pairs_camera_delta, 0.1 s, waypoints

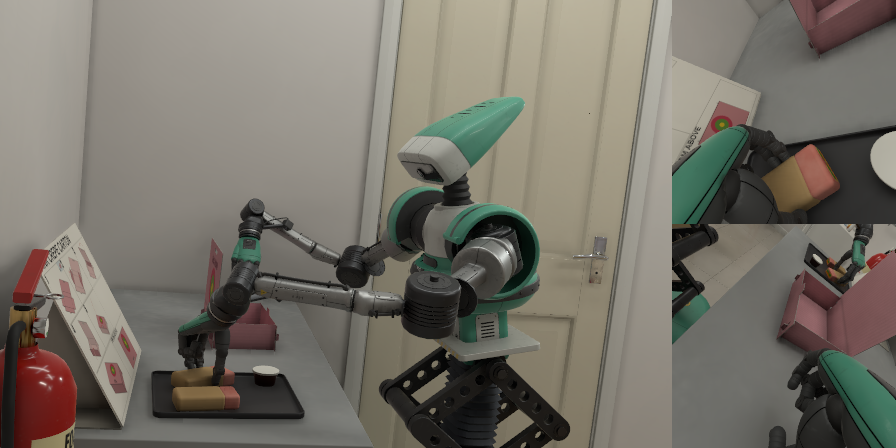R -230 175 2099, -11 98 16, 8 17 -98, 27, tips 16 17 106, 16 76 108, 6 43 75, -10 40 66, -22 39 60. L -244 278 1469, -11 99 12, 66 16 -73, 52, tips 15 -14 124, 24 -82 125, 7 -81 126, -10 -40 64, -21 -39 57. Base. Camera 498, 10 -99 -11

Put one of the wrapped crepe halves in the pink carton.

R: position x=+0 y=-1 z=+0 rotation rx=+0.1 ry=-0.1 rz=+0.1 grip=-1 thumb thumb_x=+0 thumb_y=+0 thumb_z=+1 index index_x=+0 index_y=+0 index_z=+0 middle middle_x=+0 middle_y=+0 middle_z=+0 ring ring_x=+0 ring_y=+0 ring_z=+0 little little_x=+0 little_y=+0 little_z=-1 | L: position x=+1 y=-3 z=+0 grip=-15 thumb thumb_x=+1 thumb_y=-6 thumb_z=-1 index index_x=+0 index_y=+3 index_z=+0 middle middle_x=+0 middle_y=+4 middle_z=-1 ring ring_x=+0 ring_y=+0 ring_z=-5 little little_x=+0 little_y=-1 little_z=-4 | base forward=+0 left=+0 turn_left=+0.0
